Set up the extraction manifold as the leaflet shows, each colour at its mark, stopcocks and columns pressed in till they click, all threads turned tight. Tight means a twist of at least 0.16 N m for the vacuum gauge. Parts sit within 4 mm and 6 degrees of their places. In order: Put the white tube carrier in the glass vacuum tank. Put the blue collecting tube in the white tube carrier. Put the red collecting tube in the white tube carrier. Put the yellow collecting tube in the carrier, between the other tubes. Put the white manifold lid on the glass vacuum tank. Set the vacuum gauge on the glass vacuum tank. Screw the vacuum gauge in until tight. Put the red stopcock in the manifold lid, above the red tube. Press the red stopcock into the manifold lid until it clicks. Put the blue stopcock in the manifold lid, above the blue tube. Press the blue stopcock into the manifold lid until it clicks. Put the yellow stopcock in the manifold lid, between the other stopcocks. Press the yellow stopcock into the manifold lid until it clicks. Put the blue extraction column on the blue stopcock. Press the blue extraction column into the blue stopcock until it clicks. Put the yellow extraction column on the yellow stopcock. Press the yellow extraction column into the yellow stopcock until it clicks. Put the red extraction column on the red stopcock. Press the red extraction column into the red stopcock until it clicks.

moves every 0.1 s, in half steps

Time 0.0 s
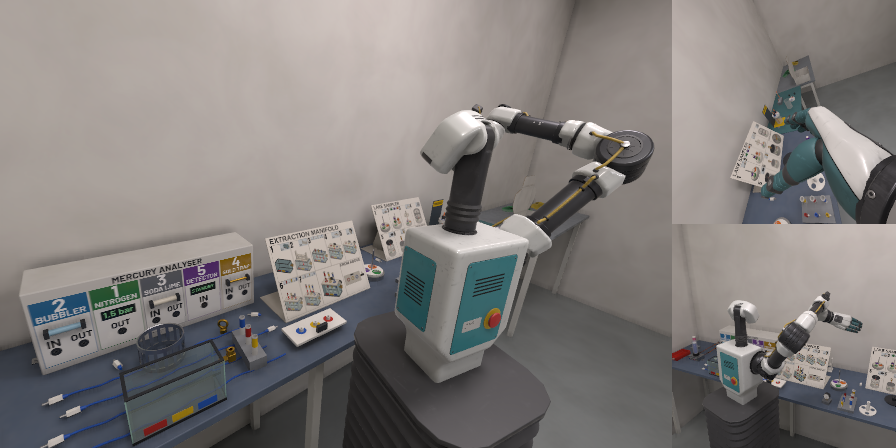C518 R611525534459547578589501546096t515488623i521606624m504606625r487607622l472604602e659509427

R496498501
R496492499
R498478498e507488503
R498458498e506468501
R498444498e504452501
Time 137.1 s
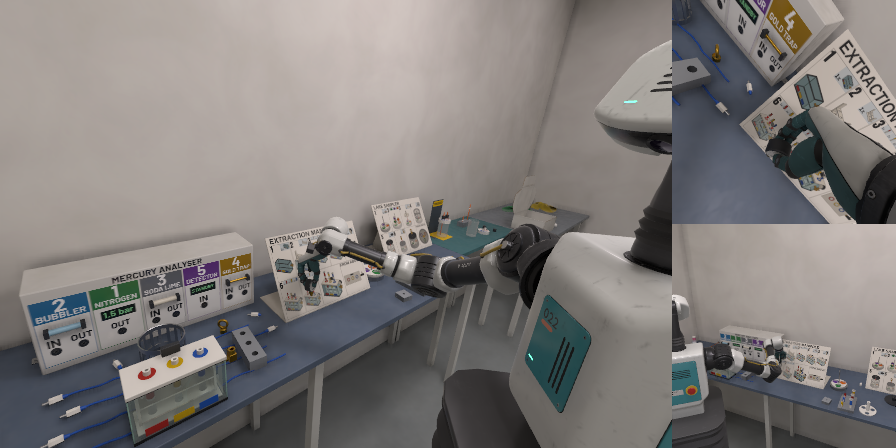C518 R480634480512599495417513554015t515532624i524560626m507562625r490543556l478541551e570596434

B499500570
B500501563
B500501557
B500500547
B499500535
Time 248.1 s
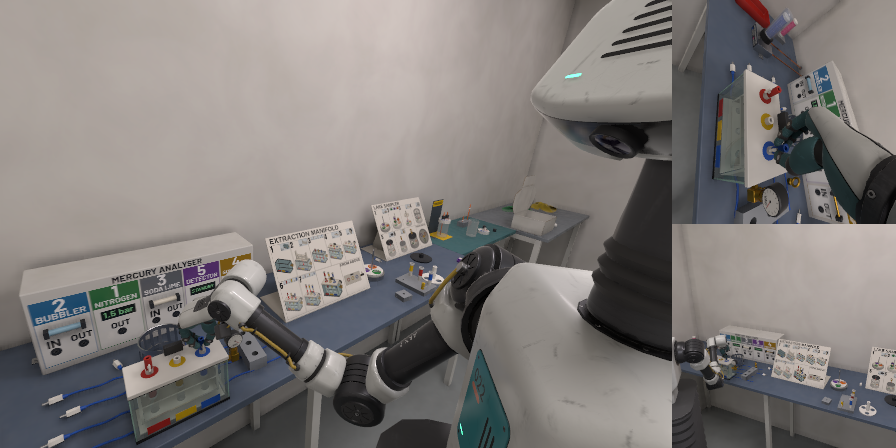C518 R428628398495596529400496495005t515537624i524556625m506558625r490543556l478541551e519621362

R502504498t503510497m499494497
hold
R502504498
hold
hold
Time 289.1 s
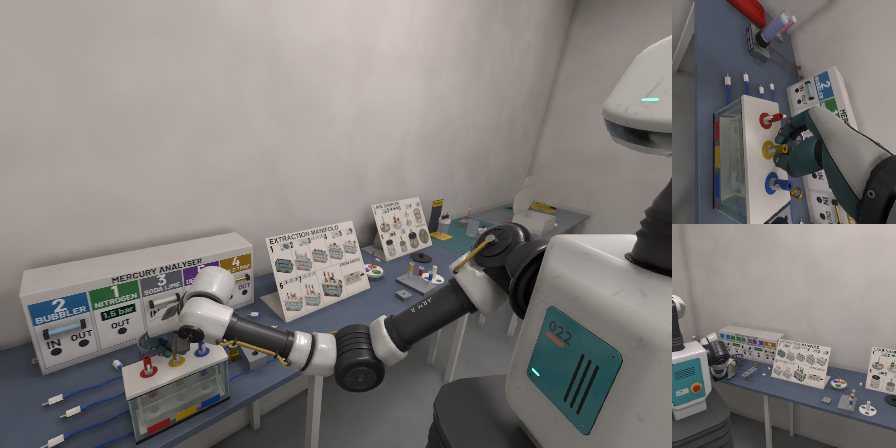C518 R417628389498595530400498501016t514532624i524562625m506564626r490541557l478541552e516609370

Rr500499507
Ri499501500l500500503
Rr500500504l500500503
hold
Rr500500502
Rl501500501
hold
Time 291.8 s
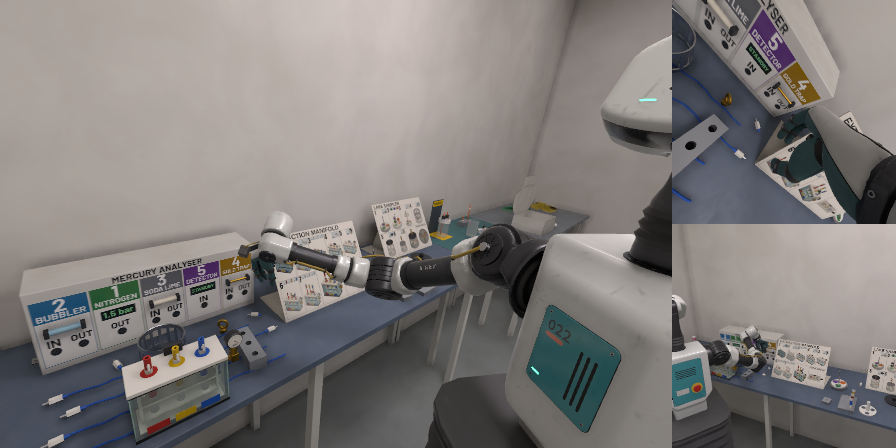C518 R453622463521597509429509570032t515524624i523570625m506571625r490540566l479539559e537594425

hold
R501496496500500500500
R502496498
hold
B500499494
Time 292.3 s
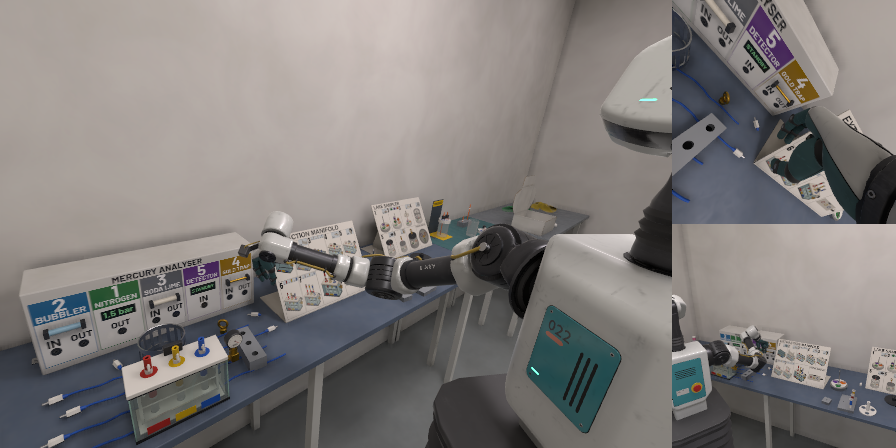C518 R453622463521597509430509571032t515524624i523570625m506571625r490540566l479539559e537594425

B501496483
B501494470
B502491458
B502489448
B502487439
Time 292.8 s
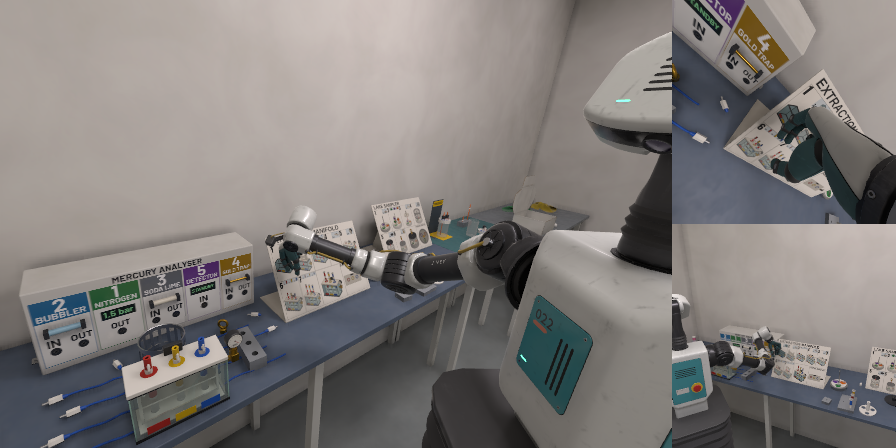C518 R474622485523597506441509580032t515524624i523570625m506571625r490540566l479539559e549594433

B502487432
B502486427
B502485423
B503484423
B503484424
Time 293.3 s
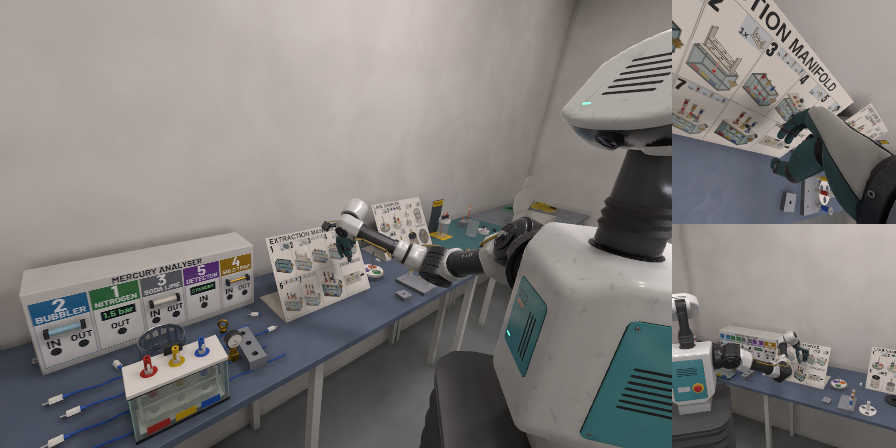C518 R522622517523597500465509593032t515524624i523570625m506571625r490540566l479539559e578594447

B502485427
B502487432
B502488440
B502490448
B501492459
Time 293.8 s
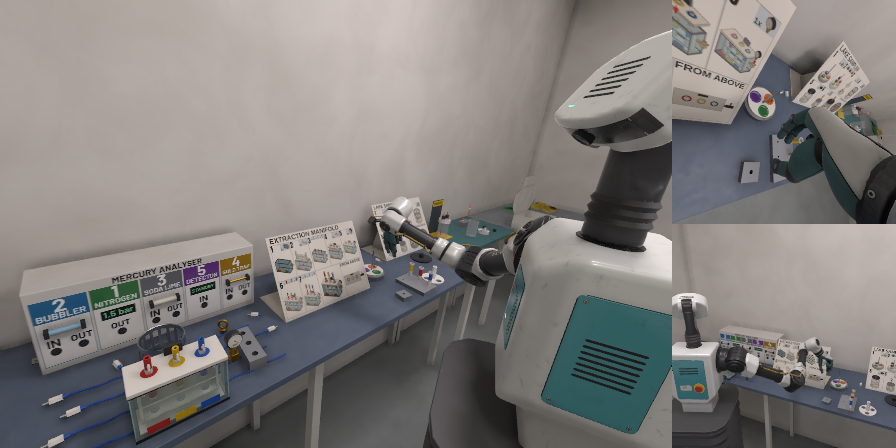C518 R566622533522597494487509599032t515524624i523570625m506571625r490540566l479539559e607594451

B501494469
B501496482
hold
hold
hold
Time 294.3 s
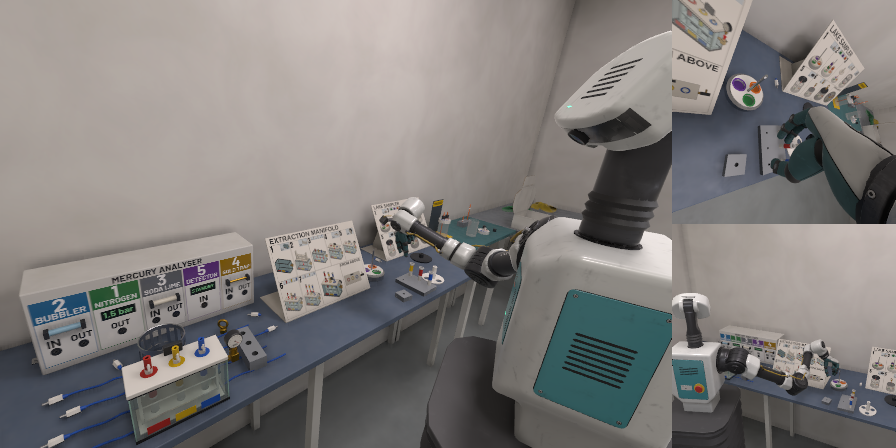C518 R575622535522597493492509599032t515524624i523570625m506571625r490540566l479539559e614594451

hold
hold
R528506510502508500500
R554514522504516501500
R573520529504524501500
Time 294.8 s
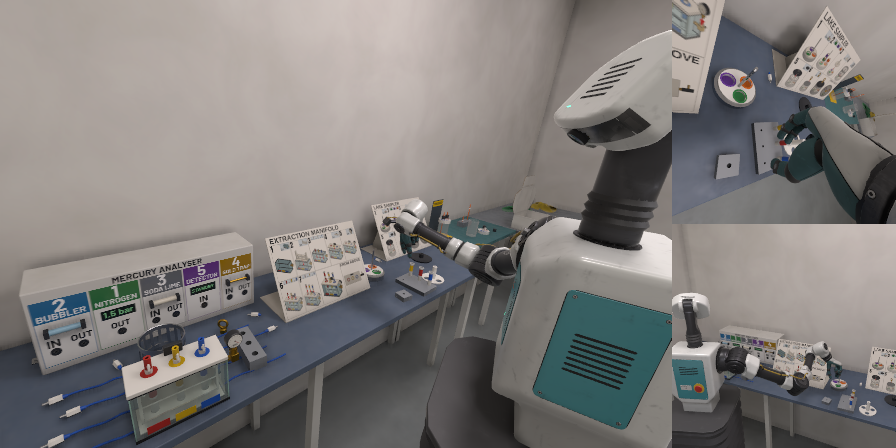C518 R582625538521597493499507600032t515524624i523570625m506571625r490540566l479539559e617593452

R582522531507526503500
R588522532507528503500
R588522529506528501500
R589522526508528501500
R584526521509526503500
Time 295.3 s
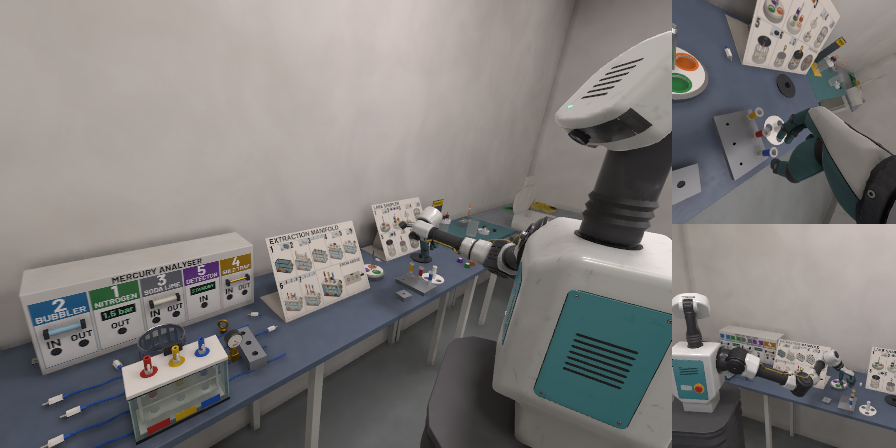C518 R605632546518598494524502597032t515524624i523570625m506571625r490540566l479539559e627588452

R565534514506518501500
R539542504502510502500
R514540498502504500500
R504530497
R497516496
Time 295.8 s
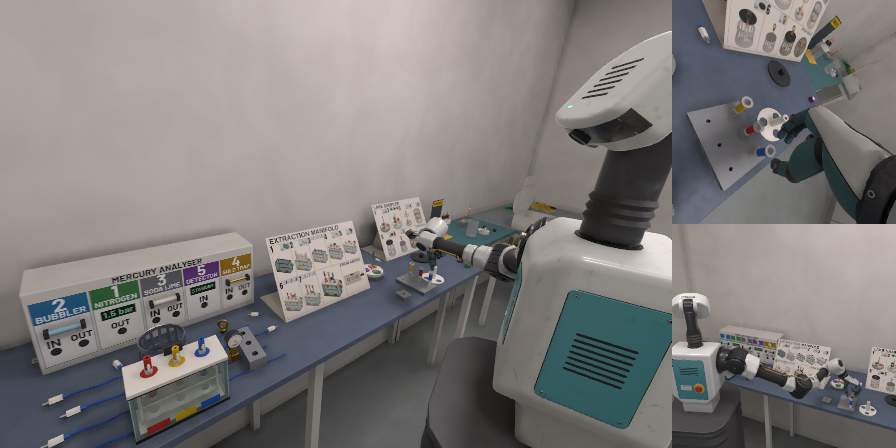C518 R612642548517598495530500595032t515524624i523571625m506571625r490540566l479539559e627590451

R499502496500500500500
hold
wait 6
R499496494
hold
hold
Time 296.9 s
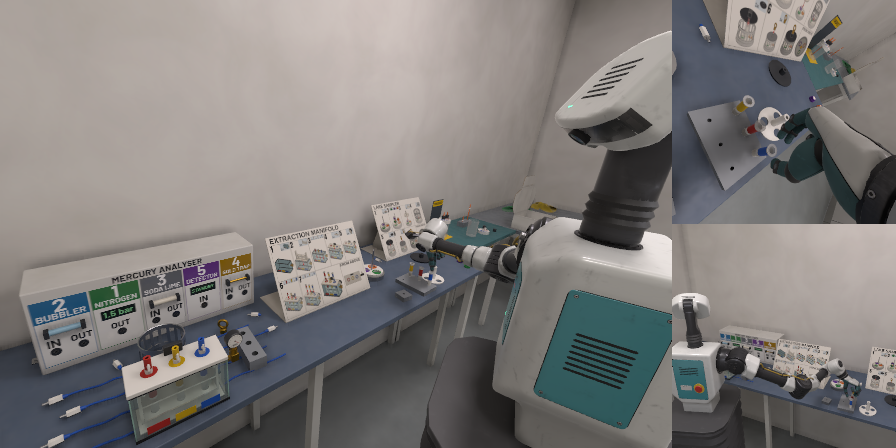C518 R612642548517598495530500595032t515524624i523571625m506571625r490540566l479539559e627590451

hold
R499522496
R501548496t500506500i500497500m500495500
R499556494500502500500
R499540496t500506500i500497500m500495500
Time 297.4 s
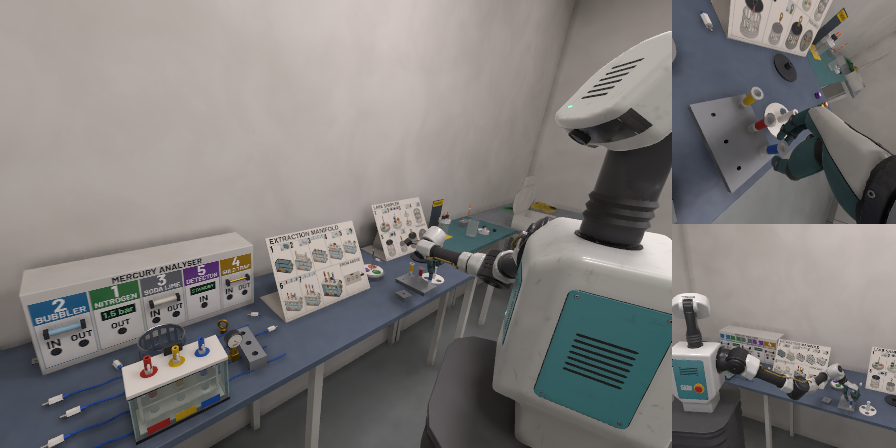C518 R612651548516598494531501595024t515529624i523568625m506566625r490540566l479539559e622594449

R499520496t500505500i500497500m500495500
R499504496t500504500i500497500m500495500
Rt500504500i500497500m500495500
Rt500504500i500497500m500495500
Rt500504500i500497501m500495500
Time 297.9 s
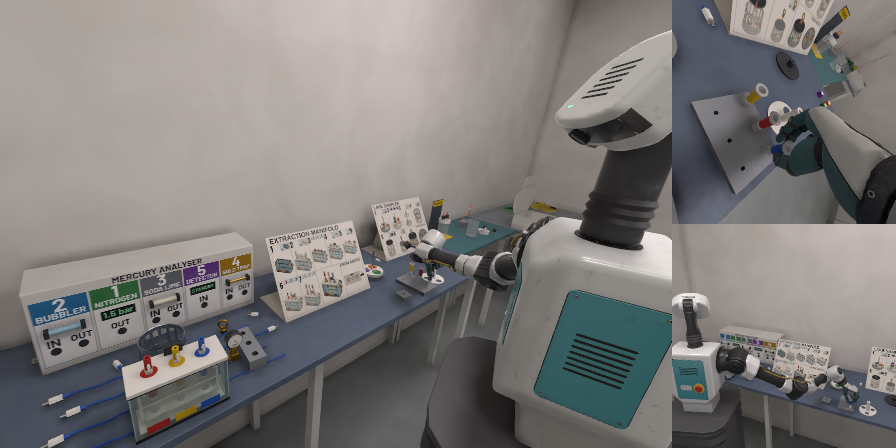C518 R612653548516598494531500595013t516534625i523563625m506560626r490540566l479539559e620596449

Rt499500500i500497501m500500499
Ri500495500m500501499
Ri500493499
Ri500494499
Rt501504499i500499500
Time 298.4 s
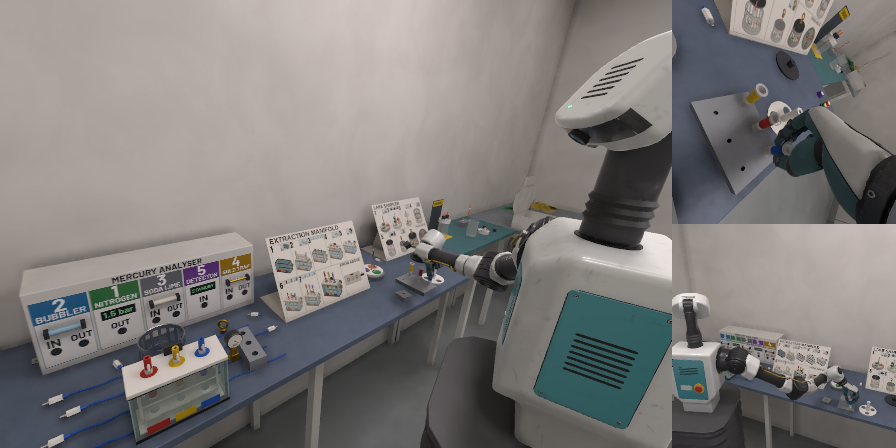C518 R612653548516598494531500595012t514532625i524557625m506560625r490540566l479539559e620596449

Rt502509497i499499499m500498499r500500499l500500499
Rt502510497m500497499r500500497l500500497
Rt501508498i499496499
R501490496i499494498m500496499r500500497l501500497
R501482496r500500497
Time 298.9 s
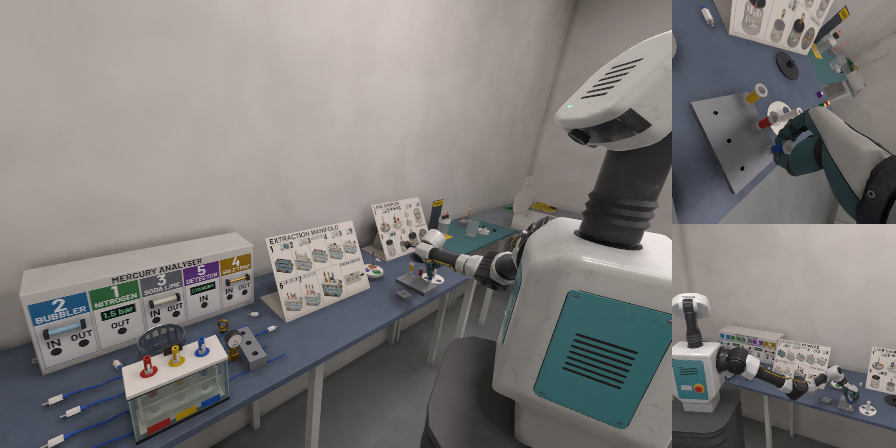C518 R612653548517598494531500595009t515535624i524558625m506560625r490540562l479539556e620596449

R499472496i499495498r500500497l501501498
R499464494t501508498r500500497l500500498
R499466496
Rr500501497l500501498
hold
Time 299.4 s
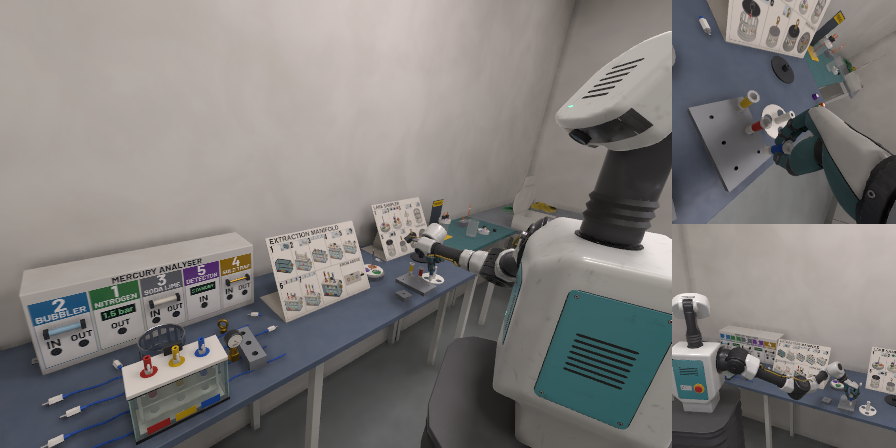C518 R612647548517598494531500595009t515535624i523558625m506560625r491541558l479540553e624593450

R499496496
Rr499501499l500501499
hold
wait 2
R495470497500498500500
R487442494500496500500
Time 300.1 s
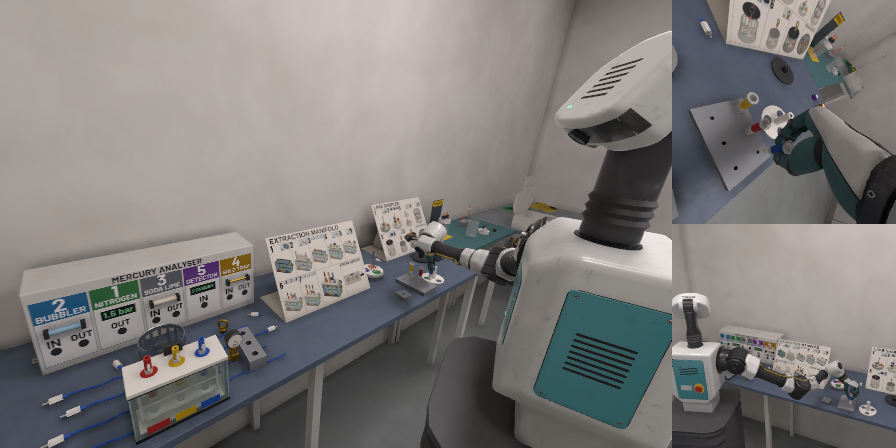C518 R611643548517598495530500595009t515535624i523558625m506560625r490542557l478541552e625592450

R466426489498490498500
R444428481496484499500
R429428477496480501500
R429430473496478501500
R429432471496476501500
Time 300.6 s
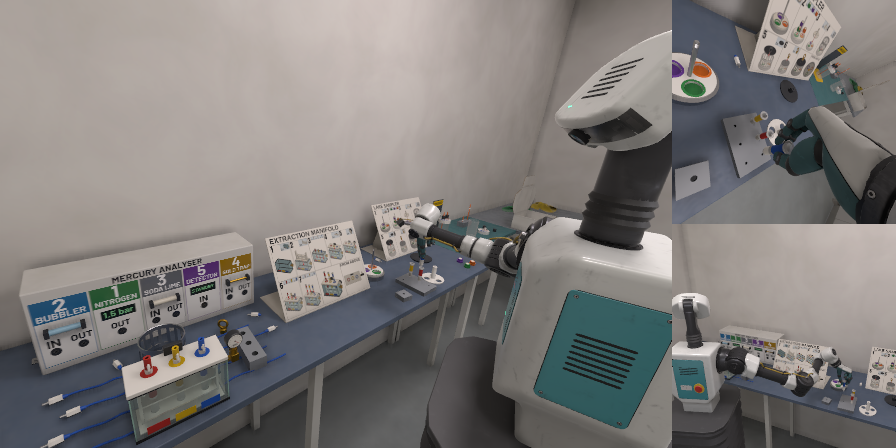C518 R596626543518598495515503599009t515535624i523558625m506560625r490542557l478541552e628587452

R428432469498474502500
R430430465498474502500t500508498i500496499r500501499
R433432462498476502500m500496498
R435436462499476504500
R442442465499478504500i499496499
